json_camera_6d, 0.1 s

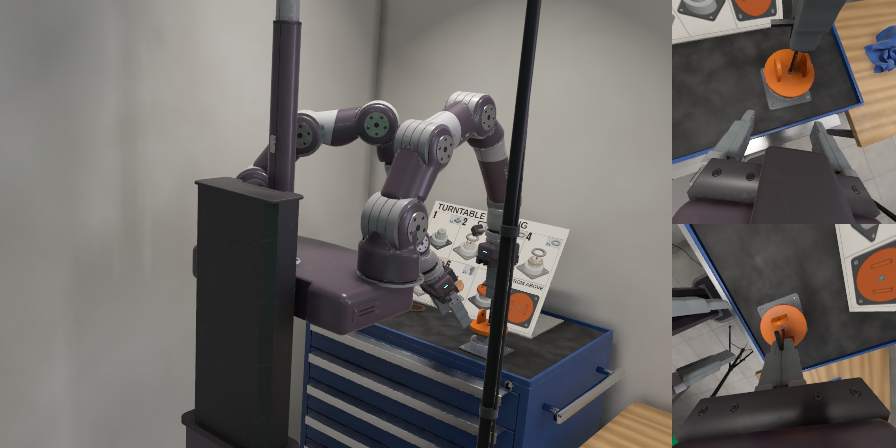R 374 163 1762, -6 97 24, 80 -9 59, 4. L 276 211 1735, 49 77 41, 38 24 -90, 81. Base. Camera 701, 6 -97 -24
{"right": {"position": [0.374, 0.163, 1.762], "rotation": [-0.594, -0.225, 0.772, 0.802, -0.094, 0.590], "gripper": 0.004}, "left": {"position": [0.276, 0.211, 1.735], "rotation": [0.787, -0.591, 0.176, 0.378, 0.237, -0.895], "gripper": 0.081}, "base": [0.000, 0.000, 0.000]}

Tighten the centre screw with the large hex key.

{"right": {"position": [0.373, 0.168, 1.762], "rotation": [-0.380, -0.241, 0.893, 0.923, -0.036, 0.383], "gripper": 0.000}, "left": {"position": [0.277, 0.212, 1.736], "rotation": [0.787, -0.591, 0.176, 0.378, 0.237, -0.895], "gripper": 0.081}, "base": [0.000, 0.000, 0.000]}
